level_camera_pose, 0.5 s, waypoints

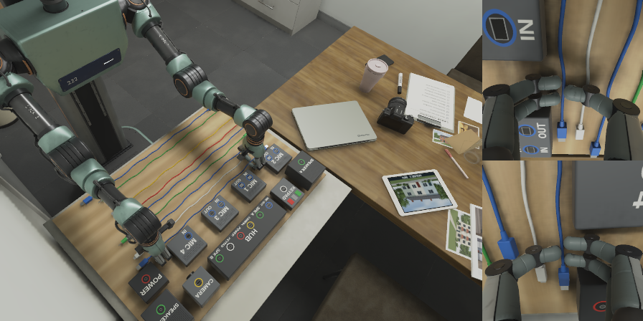R -185 994 276, 0 100 0, 75 0 -66, 2, tips 0 -10 127, 12 9 129, -12 9 129. L 116 995 620, 0 100 0, -73 0 69, 3, tips 0 10 127, 12 -10 129, -12 -10 129. Base. Camera 1006, 7 84 53, 100 -8 0
R454749319500600500575500434002t500500500i500500500m500500500 L529749405500600500427500569003t500500500i500500500m500500500 B500500500

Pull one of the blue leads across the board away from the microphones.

R454750319500600500575500434011t500496503i500504502m500504502 L529750405500600500427500569011t500505503i500496502m500496502
